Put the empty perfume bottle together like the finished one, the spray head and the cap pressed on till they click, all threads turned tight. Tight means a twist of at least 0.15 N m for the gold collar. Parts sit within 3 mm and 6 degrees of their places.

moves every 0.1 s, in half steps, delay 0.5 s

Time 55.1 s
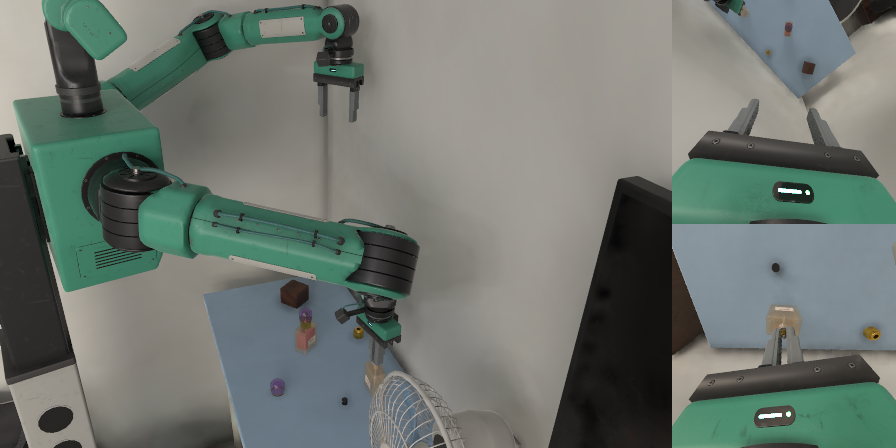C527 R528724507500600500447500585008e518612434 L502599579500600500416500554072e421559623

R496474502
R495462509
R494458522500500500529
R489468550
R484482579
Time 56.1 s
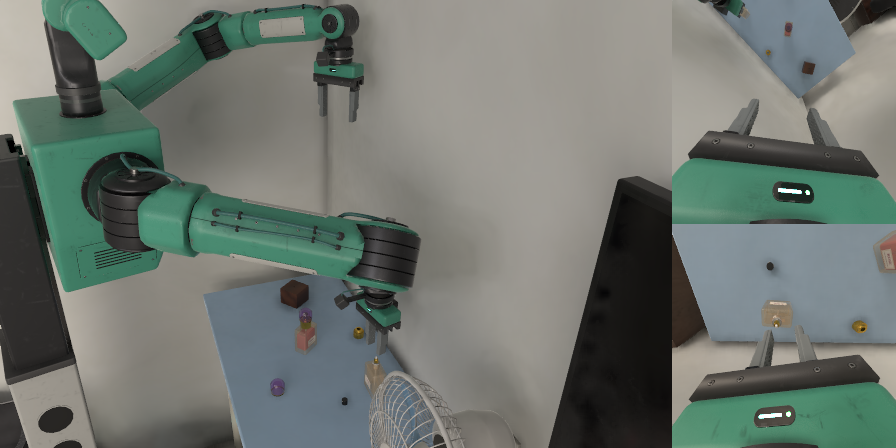C527 R527716514500600500447500585050e520609440 L502599579500600500416500554072e421559623

R481540598e480546598
R484550583e475550592
R487556565
R492550541
R496538517
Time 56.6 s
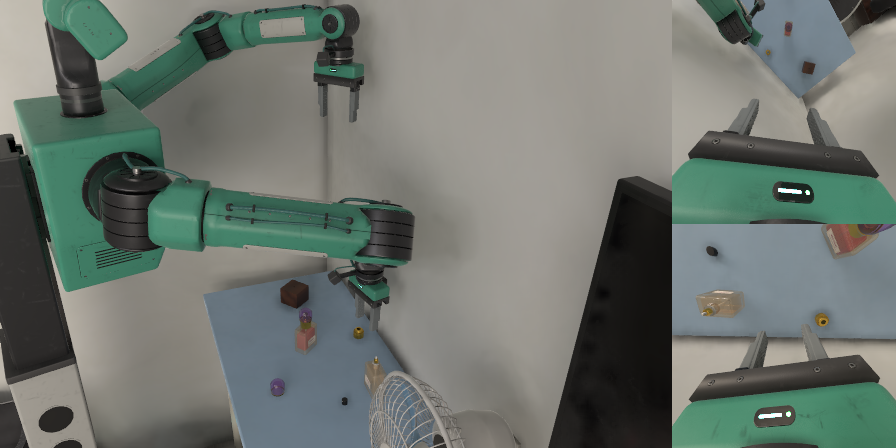C527 R523720542500600500447500585050e519616466 L502599579500600500416500554072e421559623

R499522503
hold
hold
hold
hold
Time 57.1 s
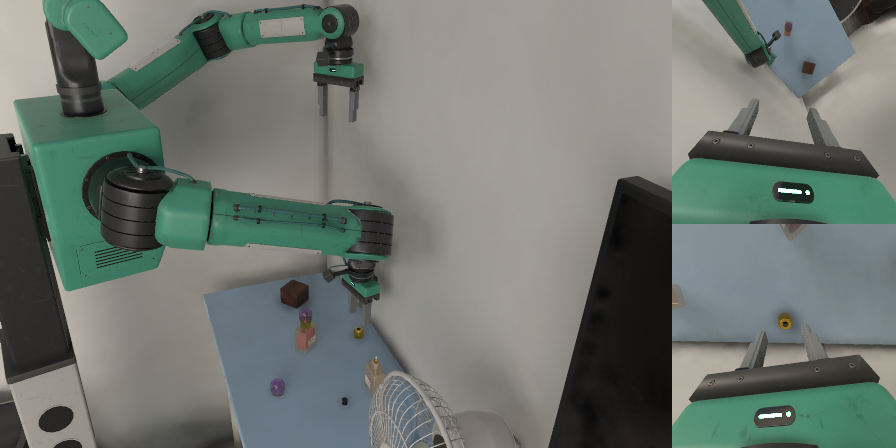C527 R520733559500600499447501585050e513627483 L502599579500600500416500554072e421559623

hold
hold
hold
hold
hold
R499498498
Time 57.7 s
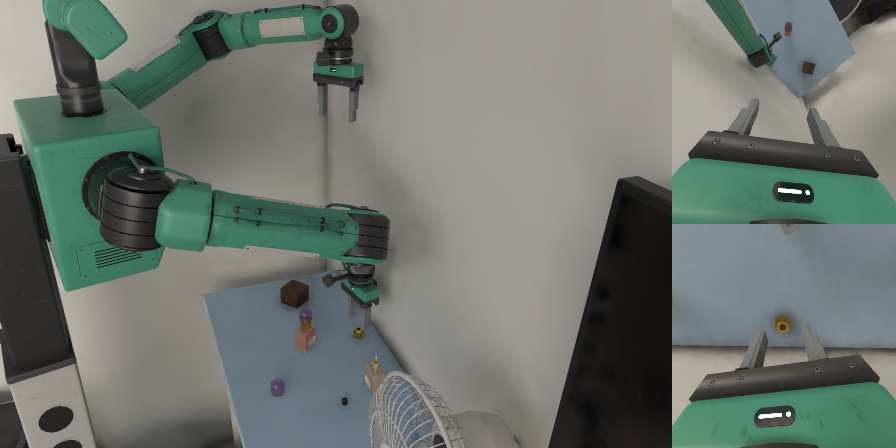C527 R520735559500600500447500585050e513628483 L502599579500600500416500554072e421559623

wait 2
R501512497
R503526497
R501536497
R497538499500502500491
R497532499
R497520499
R497508499
hold
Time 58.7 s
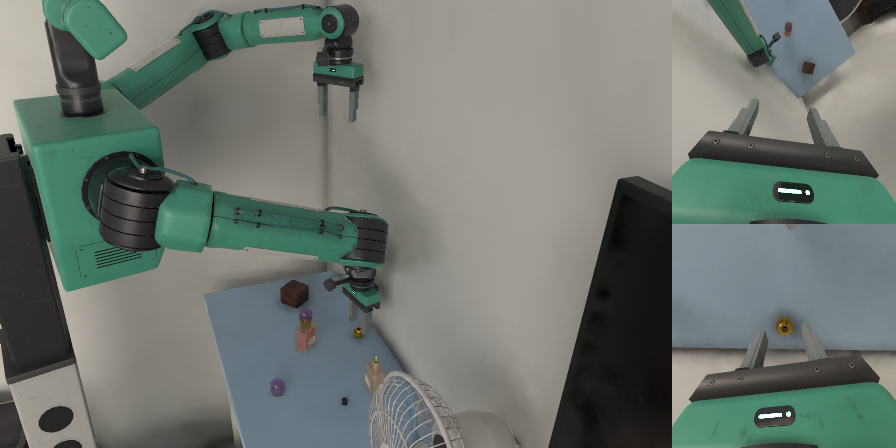C527 R521740559500600500447500585050e512631484 L502599579500600500416500554072e421559623

hold
R499498498500500500474
hold
hold
hold
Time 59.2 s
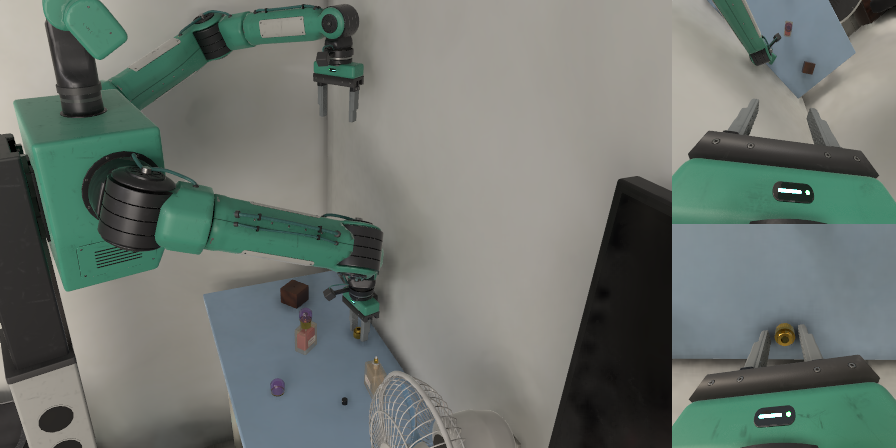C527 R521745559500600500448500585041e510635485 L502599579500600500416500554072e421559623

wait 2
R498484501
R498466501500498500500
R496442502500492500500
R490424507500486500500
R477414521500480500500
R464414533500474500500
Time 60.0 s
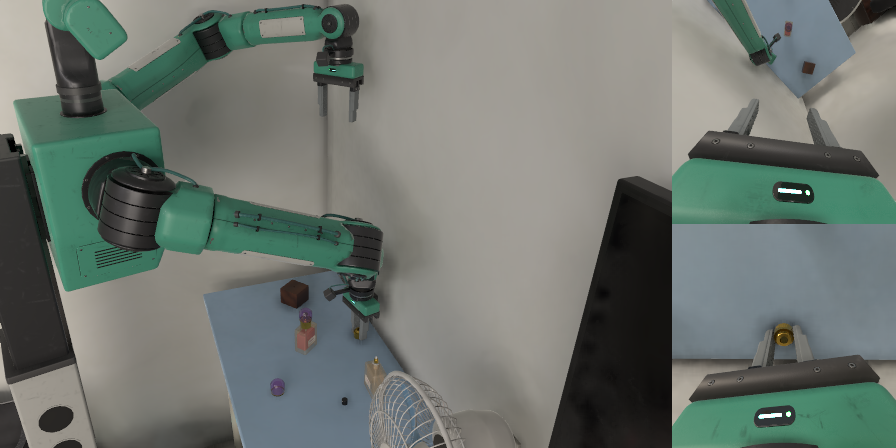C527 R521745559500600500448500585027e510634485 L502599579500600500416500554072e421559623

R452424545500470500500
R444434553500470500500
R446444552500470500500
R455448546500472500500e489474540
R468462531500478500500e490480533
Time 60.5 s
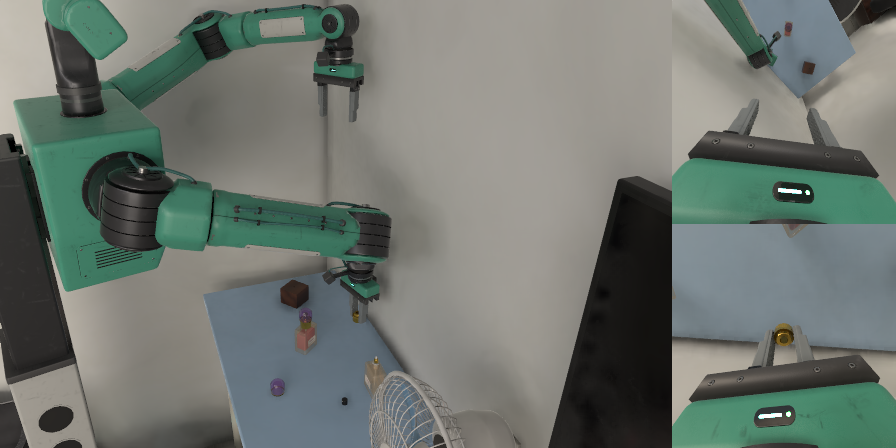C527 R518728562500600500438500579027e514622484 L502599579500600500416500554072e421559623

R479472518500484500500
R490486507500490500500
hold
hold
hold
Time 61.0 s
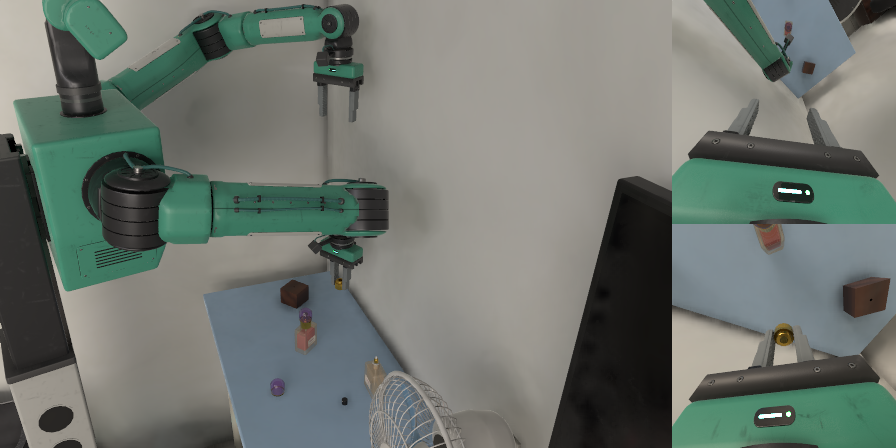C527 R506712575500600500420500560027e512615493 L502599579500600500416500554072e421559623

hold
B500499496
B499498485
R498498496 B497496469
B495493453
B494491440
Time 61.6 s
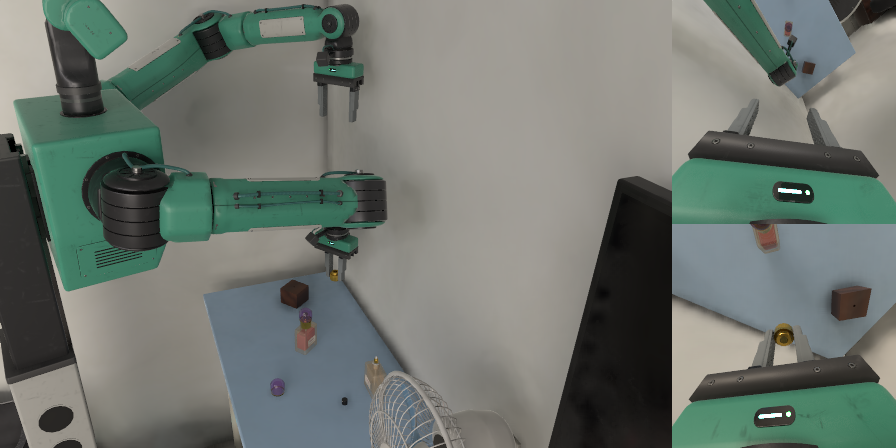C527 R504710577500600500416500555027e512614494 L502599579500600500416500554072e421559623

B494490433
B494490430
B494491431
B494491436
B495492445
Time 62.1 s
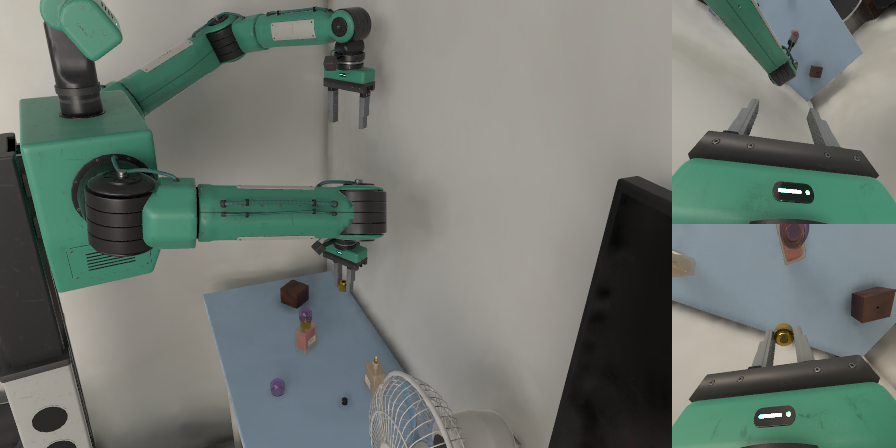C527 R513710556500600500424500565027e510614472 L511599559500600499424501565072e436559613

B496494460
B498497476
hold
hold
hold
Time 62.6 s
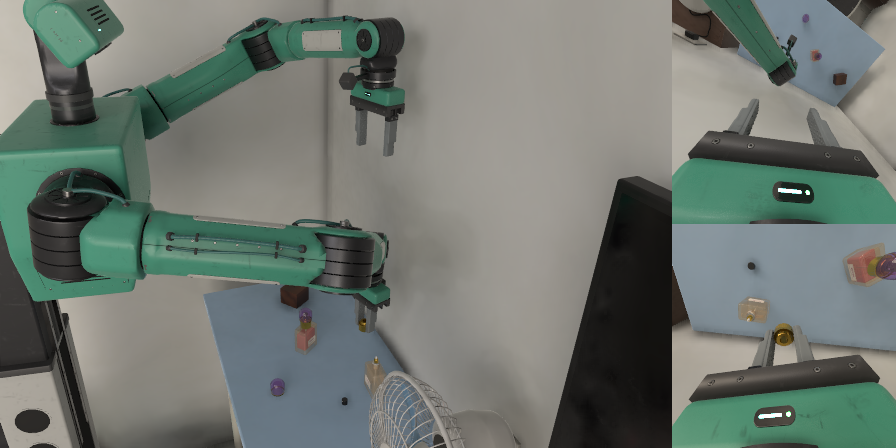C527 R522710515500600500442500581027e500614435 L522599518500600500441500581072e461559589

hold
hold
R496504495500486500500 L484510494
R497510497502472499500 L472526495
R497512499502466499500 L456548500
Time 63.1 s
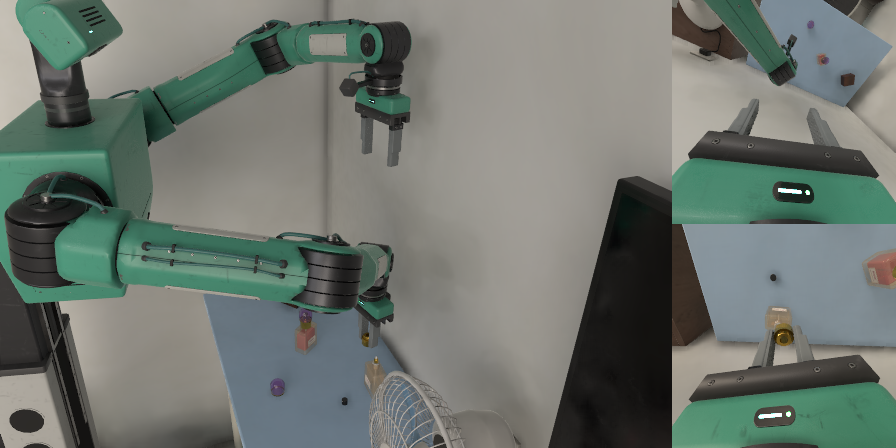C527 R523710508500600500445500584027e497614429 L522599512500600499445500583072e465559584

R497510499500468500500 L443564499
R497506499500480500500 L434578503e496528537
L430586504501500502500e496530537
L434588509e496534537
L438592512e498540536
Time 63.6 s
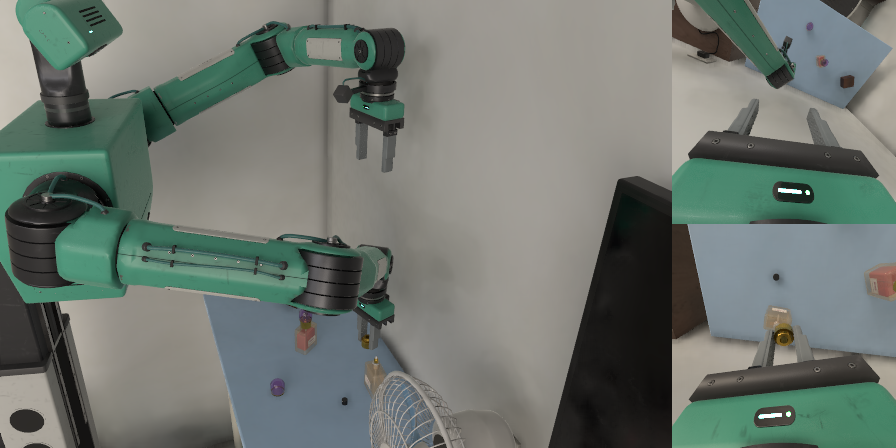C527 R523712507500600501432500574027e497615428 L517605510500600500445500583072e465561588

L444592518e497542534
L449594522e497542532
R497498499 L452598525
L457600526499498503500
L462598528495490509500
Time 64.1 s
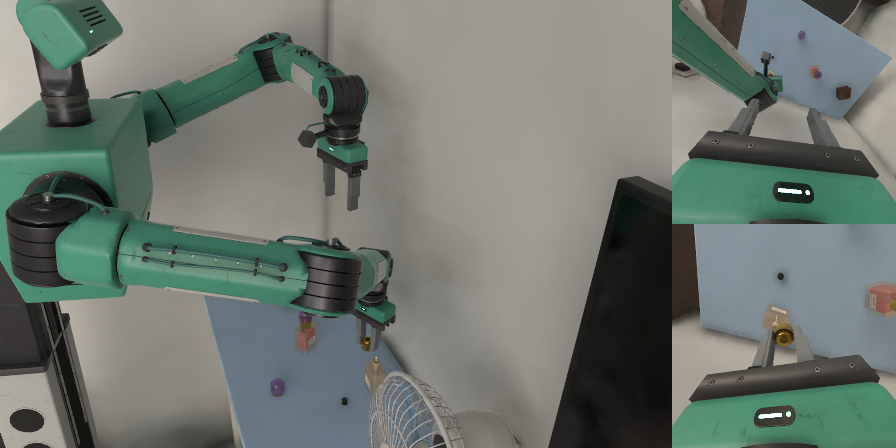C527 R523713507500600500426500567027e497616429 L501628512500600500445500583072e463569598

L466600528489480516500
L474602526483472521500e482578545
L481602526476466526500e472582551
Re499506503 L488602523471460528500e466592552
L497602519466456528500e457602552
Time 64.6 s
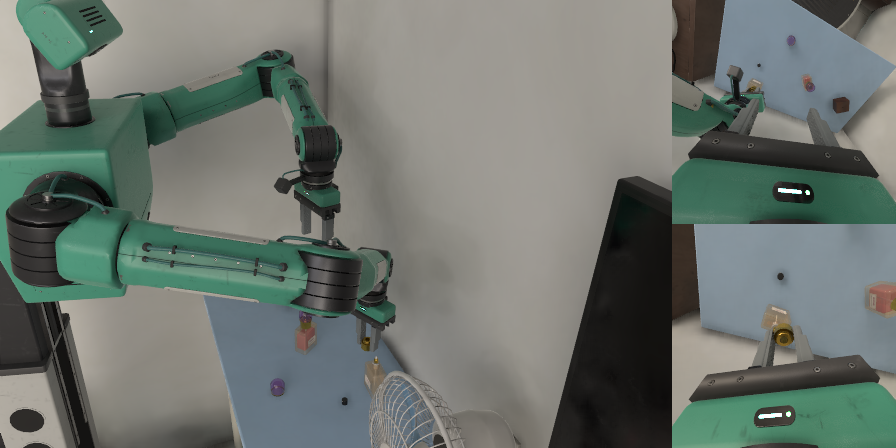C527 R523713507500600500426500568027e497616429 L489654519497600498442500582072e462582607

L508600514459452527500e452602545
L521598508456450524500
L536592502452448519500
L547590497450446515500
L560584491448448512500
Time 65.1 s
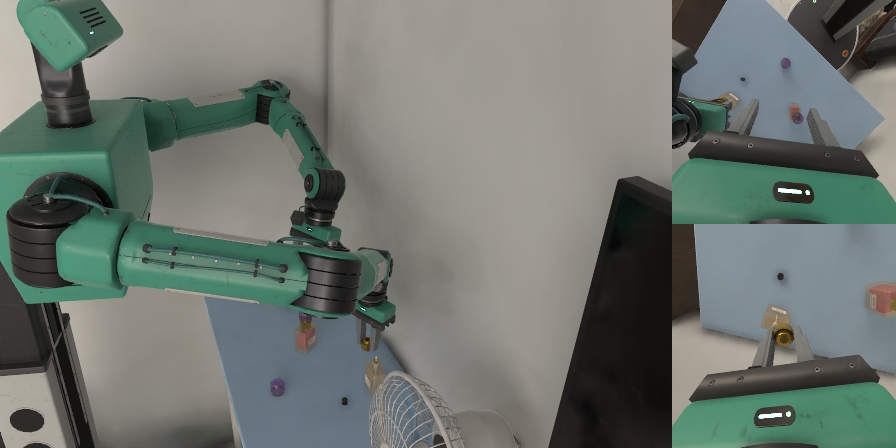C527 R523713507500600500426500568027e497616428 L486681525479593471419500559072e454605620

L572576484450450505500
L582570477452452499500
L585564474455456498500
L585554469461460495500
L578542468468466492500e480604415
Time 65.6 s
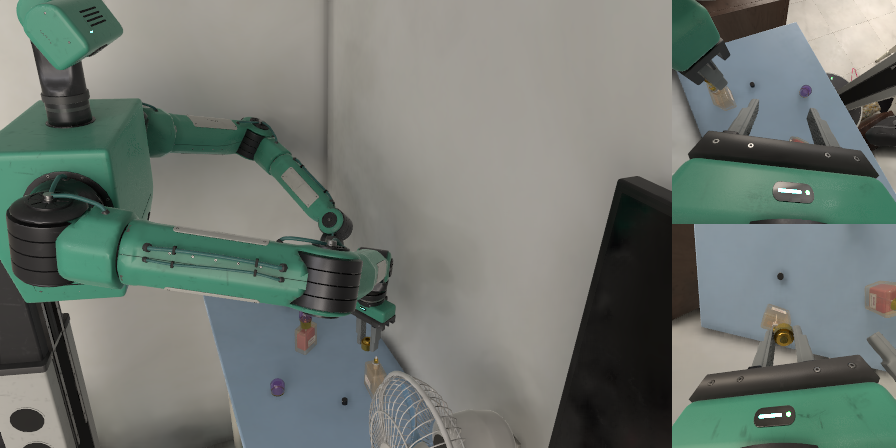C527 R523713508500600500426500568027e497616428 L496706526488566426401500515072e440634626

L557528471476474491500e481584421
L538516477484482494500e485562437
L520504485491490495500e494532461
Le501512482
L501494497
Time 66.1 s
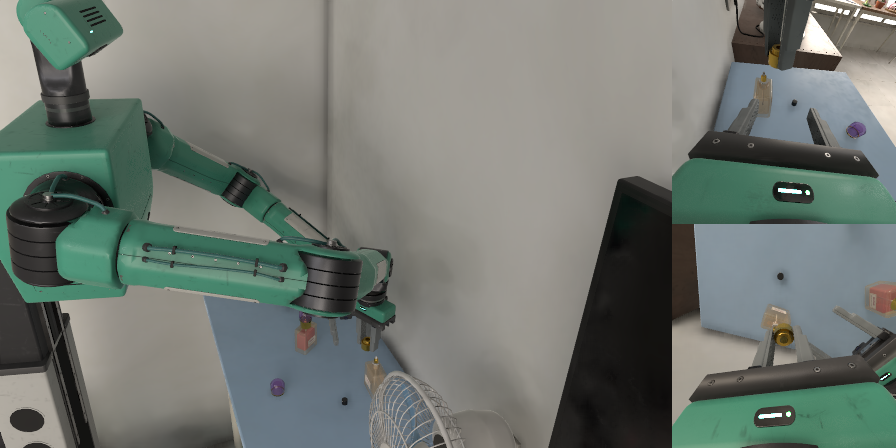C527 R523713507500600500426500568027e497616428 L518723521521534408402499478072e431664611

L498496496500500500500
L498496496
hold
hold
hold
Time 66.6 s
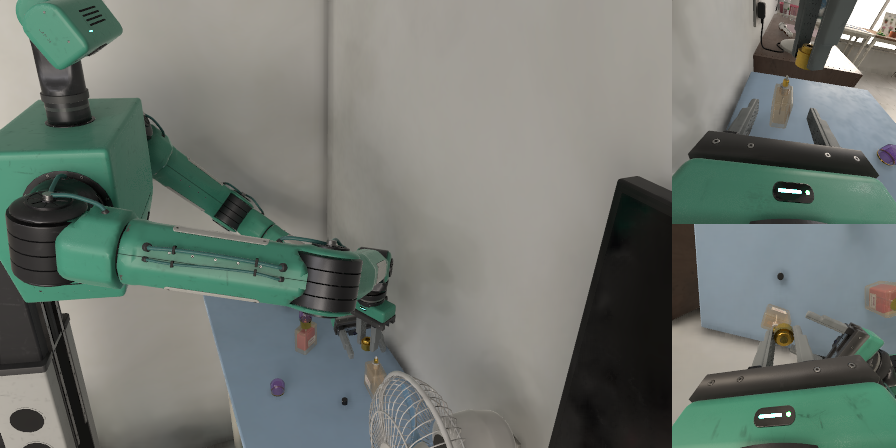C527 R523713507500600500426500568027e497616428 L523726518529526408405500470072e429672603

hold
hold
L501496497
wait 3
L501506488
L507516477
L511530460
L514540452
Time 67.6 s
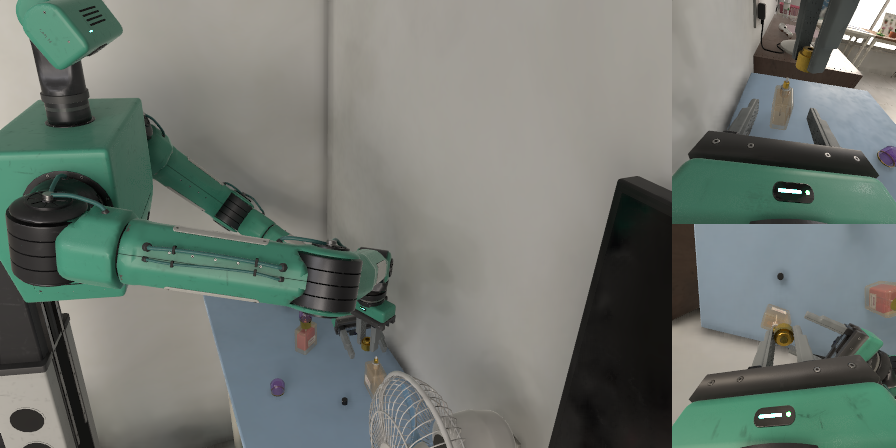C527 R523713507500600500426500568027e497616428 L524725518529526408405500470072e429672602

L512540453
L509532461500500500477
L506522473
L502512484
L501504493
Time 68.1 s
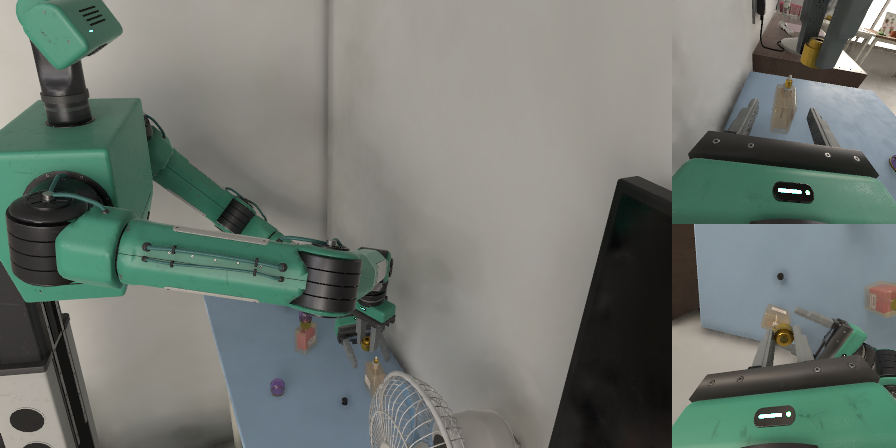C527 R523713507500600500426500568027e497616428 L526731511529526408405500470072e432675593

L498500496
hold
L498498501500500500477
hold
hold
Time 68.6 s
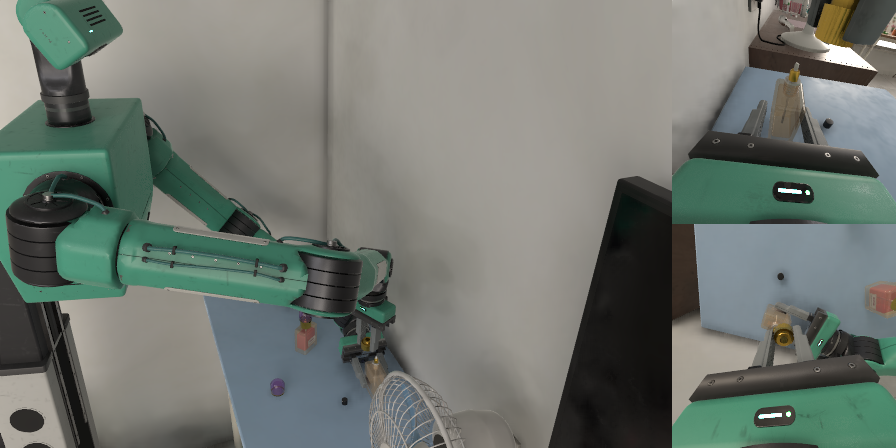C527 R523713507500600500426500568027e497616428 L528737504529526408405500470049e435677584

L497498499
hold
hold
hold
hold
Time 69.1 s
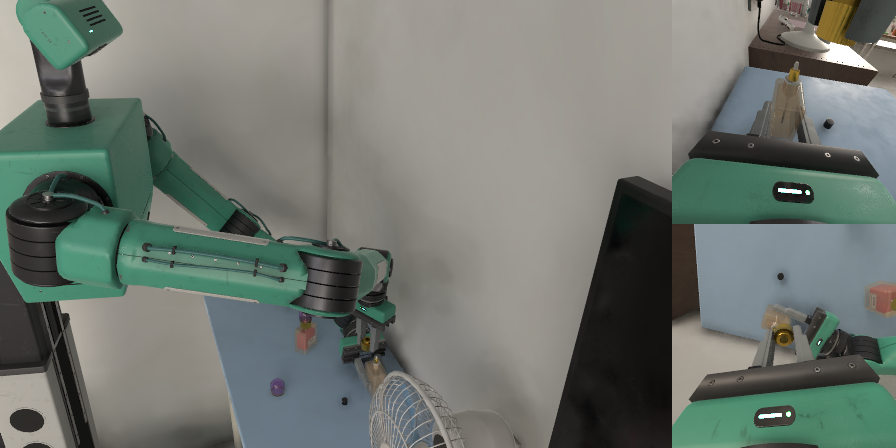C527 R523713507500600500426500568027e497616428 L528737504529526408405500470035e435677584

hold
hold
L489492500500504500500
L480488500500508500500
L472488501500514500500
L468496501500518500500
L478504501500512500500
L489506500500506500500
L497502497
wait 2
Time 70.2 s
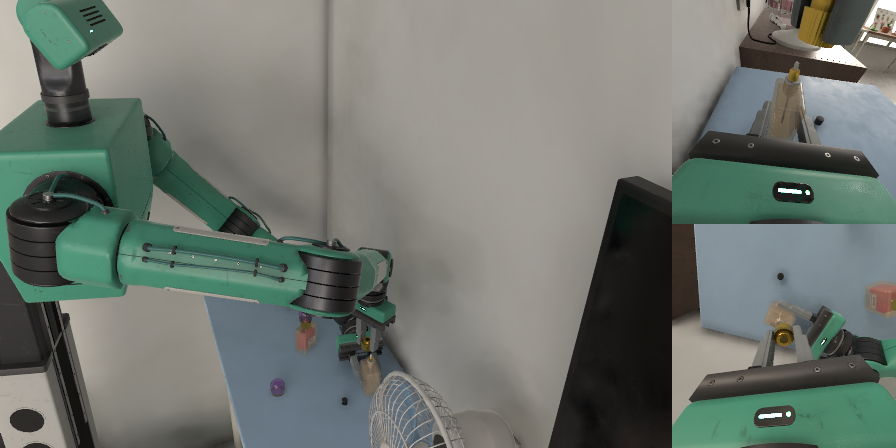C527 R523713507500600500426500568027e497616428 L523736505521526406402500479035e435677587

L497500499
hold
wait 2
R499508498
R498518496
R498526496
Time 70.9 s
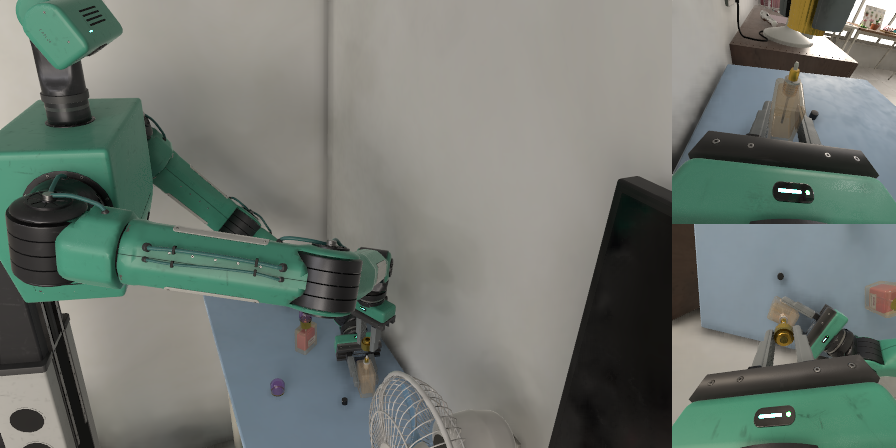C527 R523713507500600500426500568027e497616428 L522737505518526405402500481035e436677585

R499530498
R498530501
R498524501
R497520499
R497516499
R497510499
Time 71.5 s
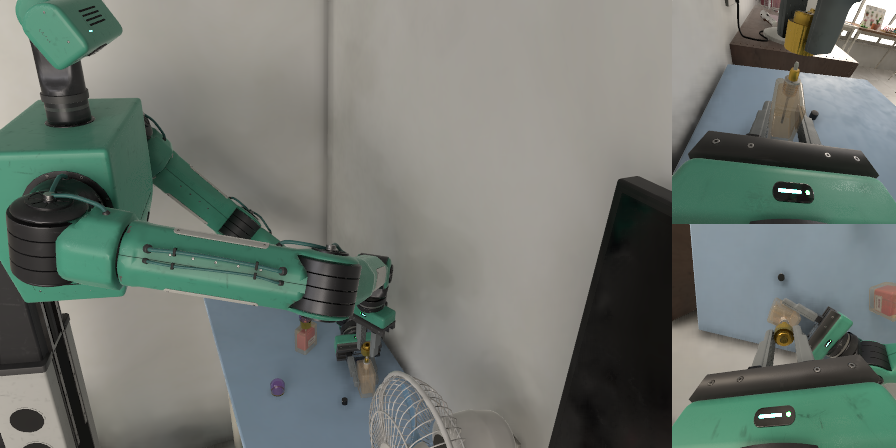C527 R523719507500600500426500568027e496619429 L522737505518526405402500481035e436677585

R499506498
hold
hold
hold
R498504501
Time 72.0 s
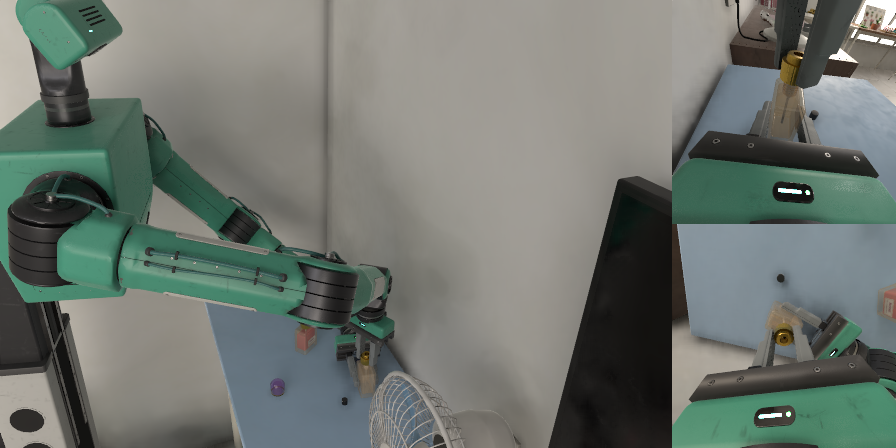C527 R523724507500600500426500567027e495623431 L522737505518526405402500481035e436677585

R498508501
R498510501
R498506501500508500500
R499502498500548500500
R499502498500590500500
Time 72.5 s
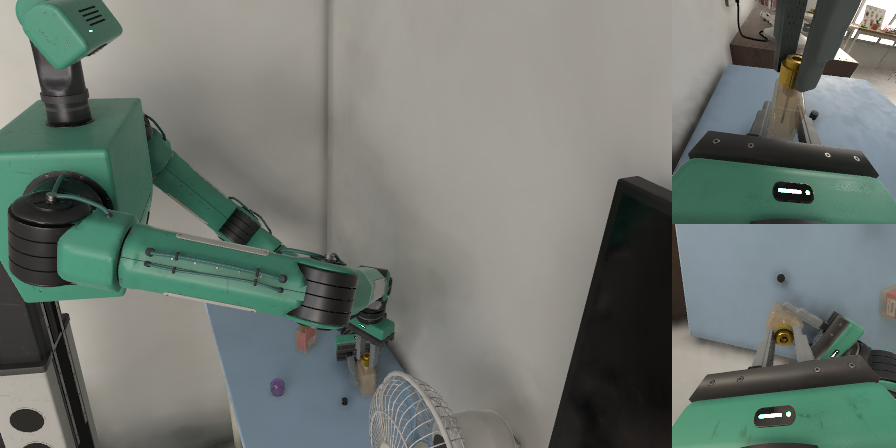C527 R523725507500600500426500567027e495624431 L522737505518526405402500481035e436677585

R499502498498614501500e499506507
R499502498499618503500
R500502500499622503500
R500502500500620500500
R500502500500618500500
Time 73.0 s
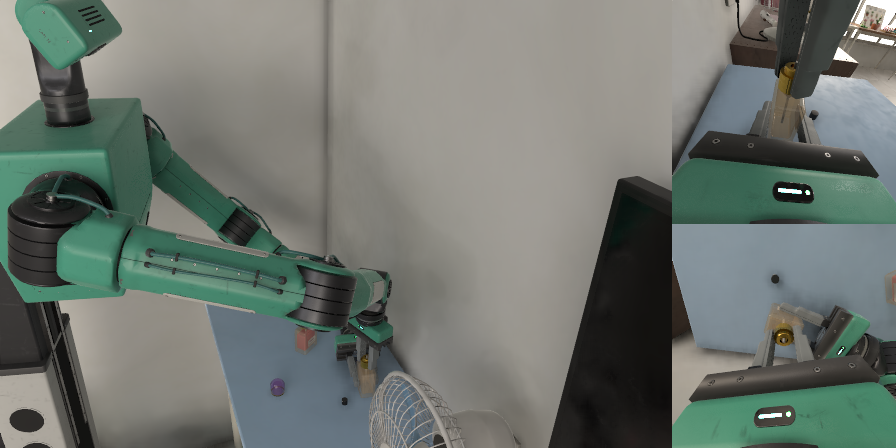C527 R523726507500600500452500588027e495625431 L522737505518526405402500481035e436677585

R499502498500620500500
R499502498498622501500e499506503
R500502500499620503500
R500502500499618503500
R499502498500620500500
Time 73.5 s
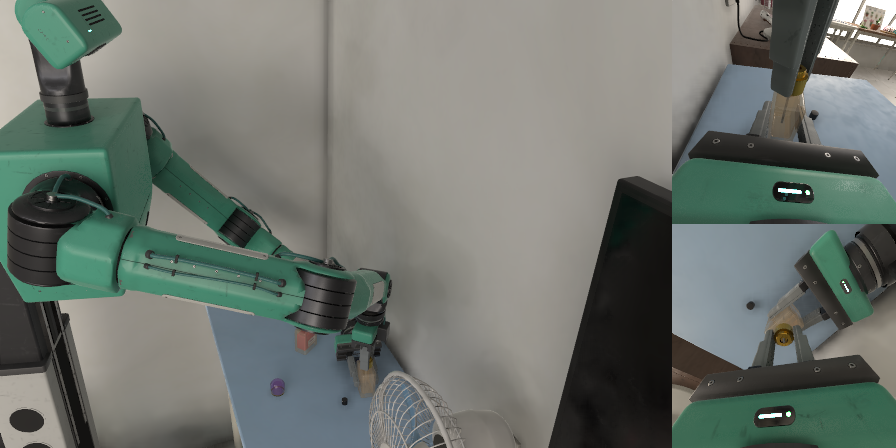C527 R523726507500600500554500584027e495626431 L522737505518526405402500481035e436677585

R499502498500620500500
R500502500499618503500
R500500500499620503500
R499500498498620501500e497506503
R499500498500620500500
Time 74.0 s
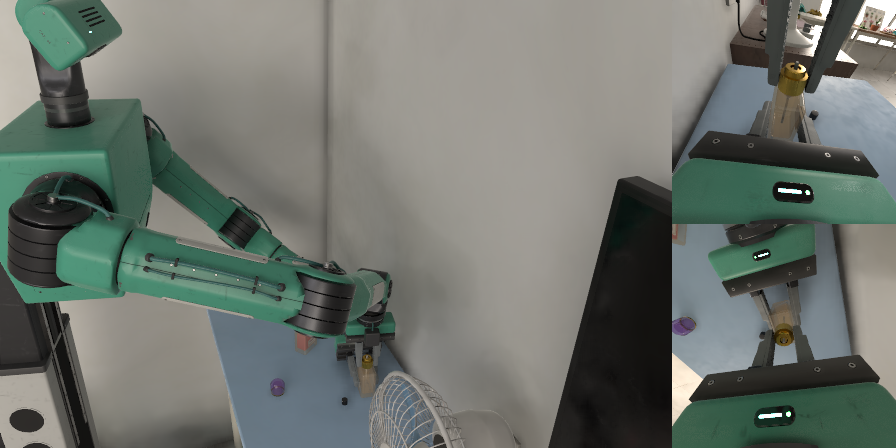C527 R523726507500600500600500491027e494627430 L522737505518526405402499481035e436677586

R499500498500618500500
R501500497501620502500
R501500497499618503500
R501500497499620503500
R501500497498620501500
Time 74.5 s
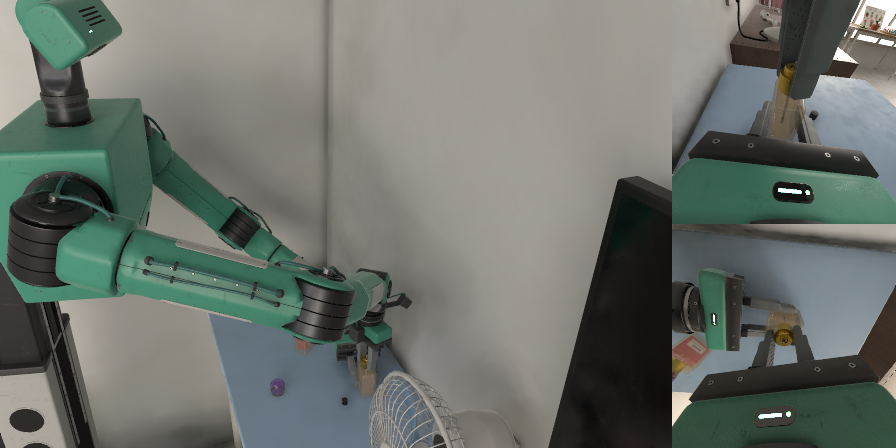C527 R523727507500600500539500408027e494629430 L522737505518526405402499481035e436677585

R501500497498622501500e497510503
R501500497498616501500
R499500498498596501500
R499500498500566500510
R499500498500536500500
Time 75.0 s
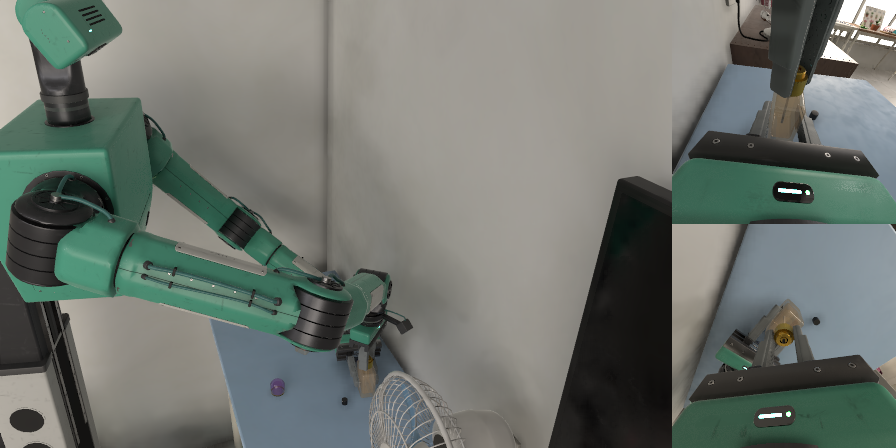C527 R523727507500600500437500422027e493632428 L522737505518526405402499481035e436677585

hold
R499498498501502502500
hold
R499498498500500500500
R497498499
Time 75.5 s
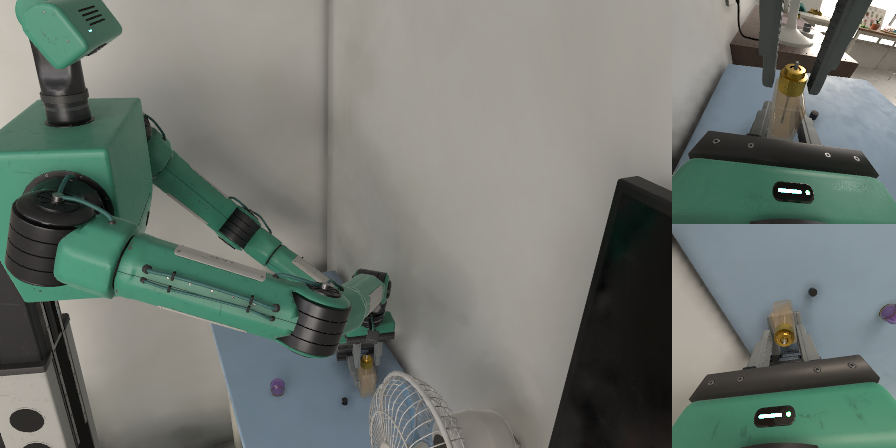C527 R523727507501600500401501485037e492634428 L522737505518526405402500481035e436677585

hold
hold
R499498498500452500500
R497498499499404498500
R498498501501384497500
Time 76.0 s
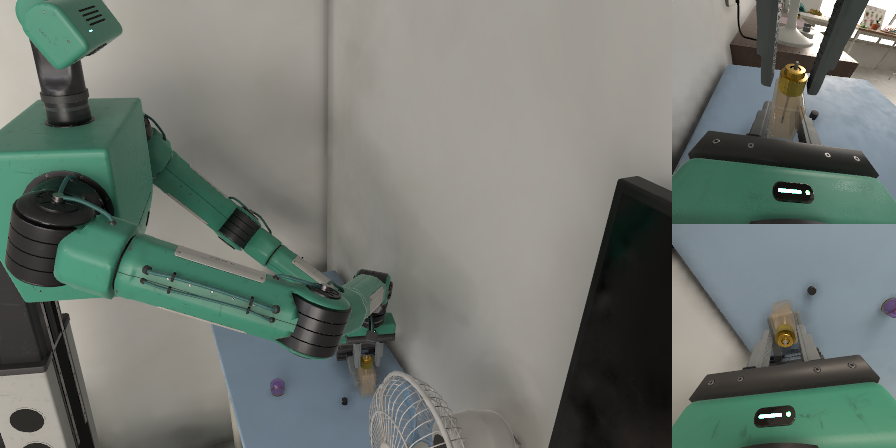C527 R523727507500600500401500486037e492634428 L522737505518526405402500481035e436677585

R498498501502382499500
R499498498502382499500e505490511
R497498499501380497500
R497498499501382497500
R497498499502382499500
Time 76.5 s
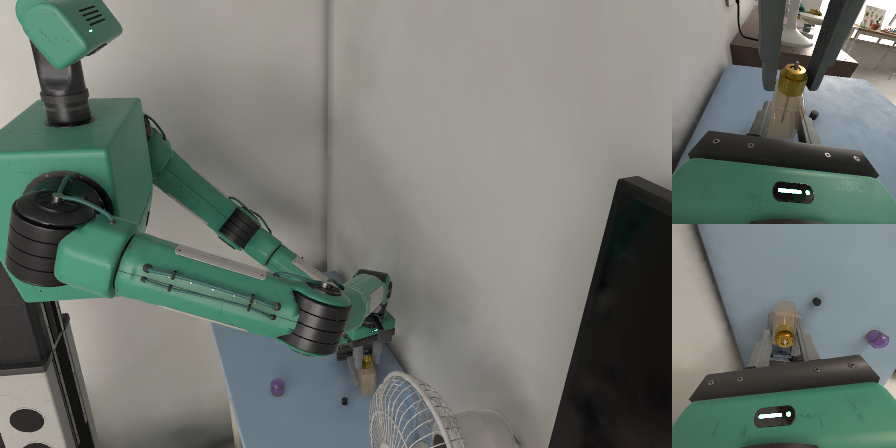C527 R523727507500600500423500436037e493633429 L522737505518526405402500481035e436677585

R500498500502380499500
R500498500502382499500
R497498499501382497500
R497498497501382497500e503490507
R497500497501384497500
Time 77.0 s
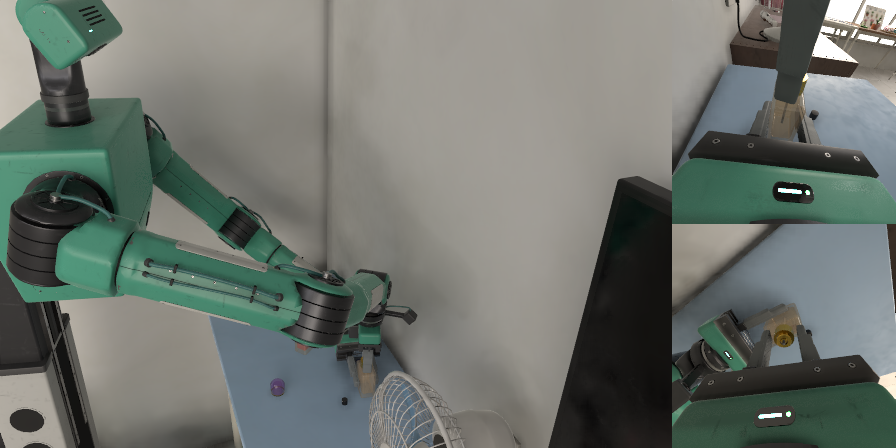C527 R523727507500600500520500402037e494630430 L522737505518526405402500481035e436677585

R500498500502382499500
R499498498500382500500
R499498498501382497500
R497498499502382499500
R497498499502382499500
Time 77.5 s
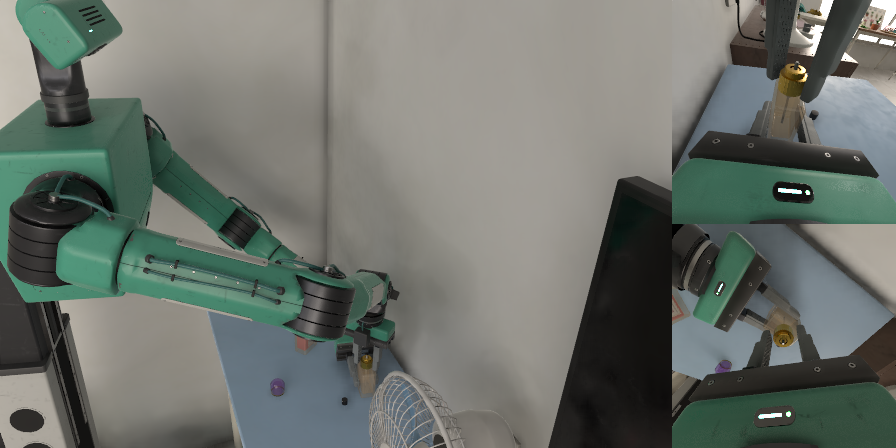C527 R523727507501600500596500471037e494627431 L522737505518526405402500481035e436677585

R497498499501382497500
R497500499501382497500
R499498498500382500500e501492508
R499498498500382500500
R500498500501382497500
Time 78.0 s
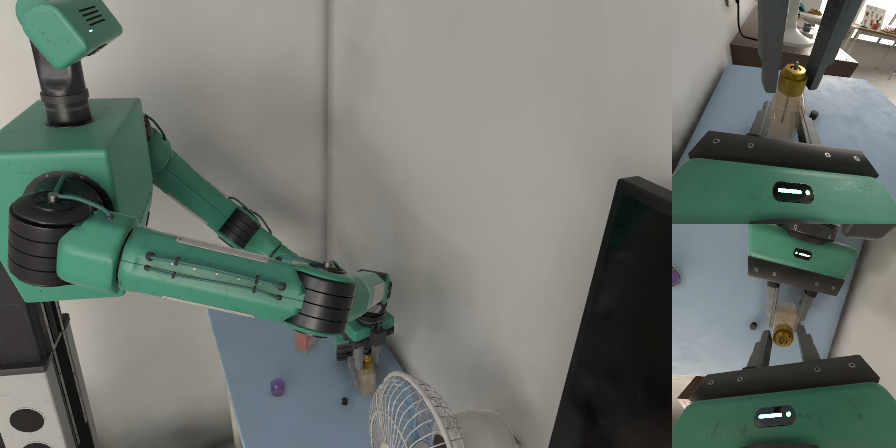C527 R523727507500600500570500571037e494627431 L522737505518526405402500481035e436677585

R497498499501386497500
R497498499500406500500
R497498499500432500478
R497498499500464500500
hold
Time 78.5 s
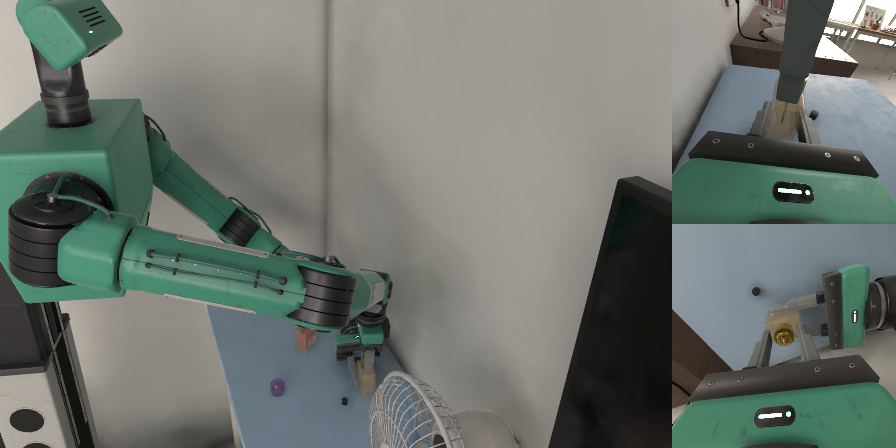C527 R523727507500600500471500596037e495625432 L522737505518526405402500481035e436677586

R499498498500498500500
hold
hold
R499498498500548500500
R499498498500596500500
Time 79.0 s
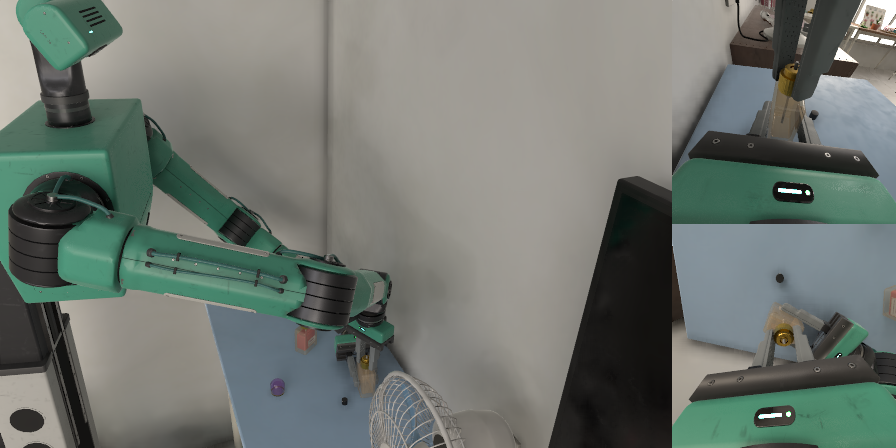C527 R523727507500600500427500568027e495625432 L522737505518526405402500481035e436677586

R499498498500616500500
R499498498498618501500e499502507
R499498498499618503500
R497498499499620503500
R497498499498618501500
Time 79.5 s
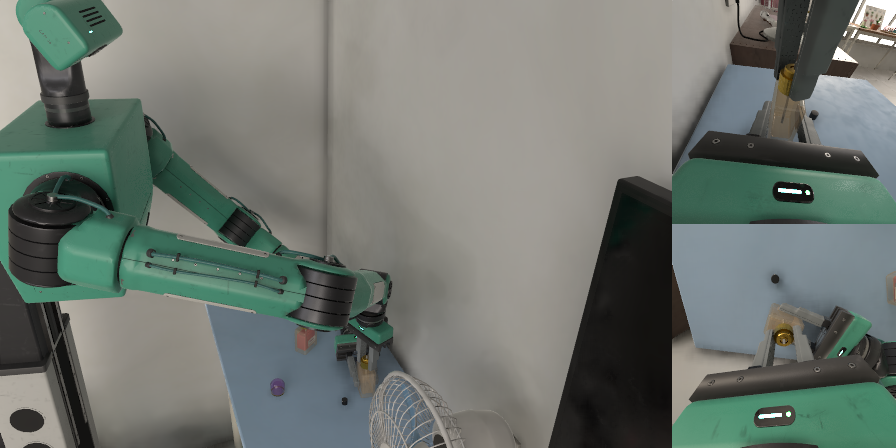C527 R523727507500600500453500588027e495625432 L522737505518526405402500481035e436677586

R497498499498616501500
R497498499500618500500
R497498499500620500500
R498498501499620503500
R500498500499618503500
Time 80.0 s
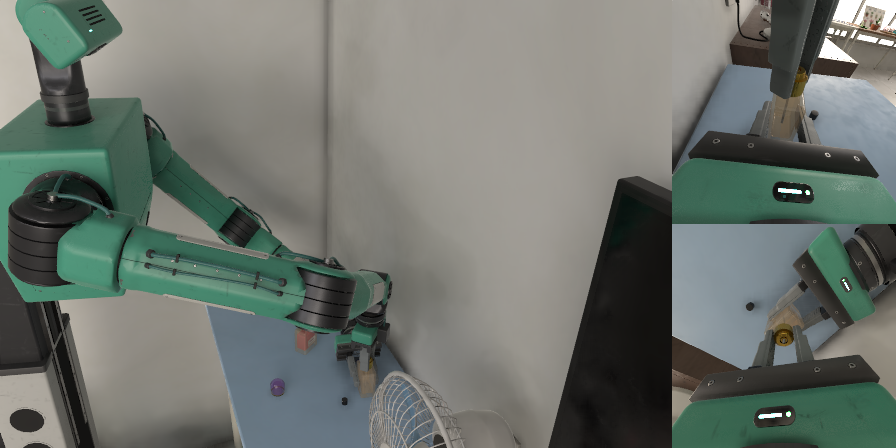C527 R523727507500600500556500583027e495626432 L522737505518526405402500481035e436677585

R500498500501618502500e499506503
R500498500501618502500
R500498500501618502500
R500498500498620501500
R500498500499618503500
